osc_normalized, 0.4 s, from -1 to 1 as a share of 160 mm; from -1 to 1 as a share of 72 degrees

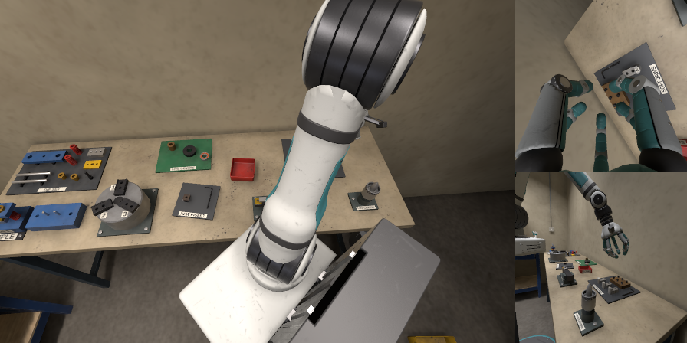R 202 -532 231, 13 -44 -89, 65 71 -26, 52, tips 0 -34 146, 32 -11 146, 20 27 146, -20 28 146, -32 -11 146. Camera -9 134 842, 40 -40 -82, -71 -71 0

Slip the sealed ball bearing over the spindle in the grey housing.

[0.575, 0.081, 0.081, -0.088, -0.028, 0.107, 0.35, 0.000, 0.000, 0.000, 0.000, 0.000, 0.000, 0.000, 0.000, 0.000, 0.000, 0.000, 0.000, 0.000, 0.000, 0.000]
